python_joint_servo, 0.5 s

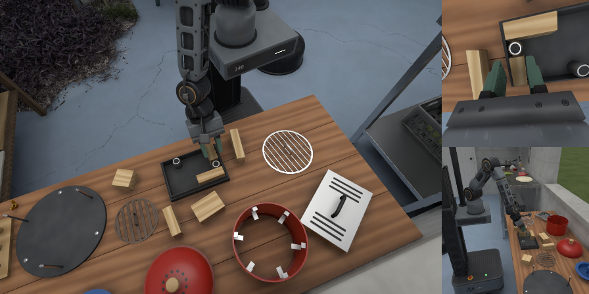R joints 45 36 122 -87 -18 -129, 418 -271 827, 49 -4 -87, -10 -100 0, 34. Torso joints 491. Base. Camera 742 -362 1434, -46 17 -87, 44 90 -6
arm.servo_j([0.778, 0.624, 2.125, -1.511, -0.318, -2.245])
arm.gripper.move(0.034)
torso.move(0.491)
base.move(0.000, 0.000, 0.000)

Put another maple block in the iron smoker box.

arm.servo_j([0.554, 0.481, 2.346, -0.837, -0.179, -2.569])
arm.gripper.move(0.047)
